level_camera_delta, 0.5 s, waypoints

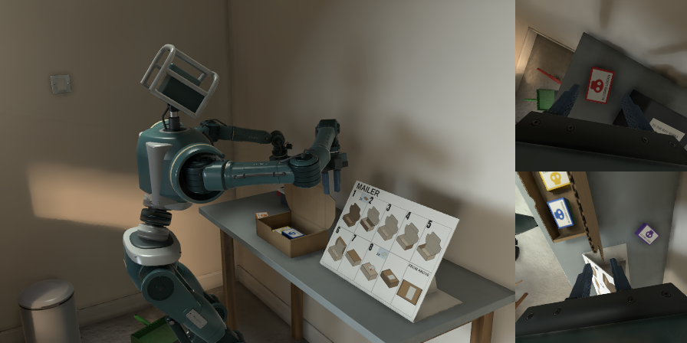R 233 583 1709, 5 100 -7, 87 -1 49, 33. L 104 739 2313, 17 98 14, 69 -1 -73, 76. Base. Camera 811, -1 29 96, 100 3 0

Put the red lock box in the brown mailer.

R500500500 L503550508500500500500 B500500500
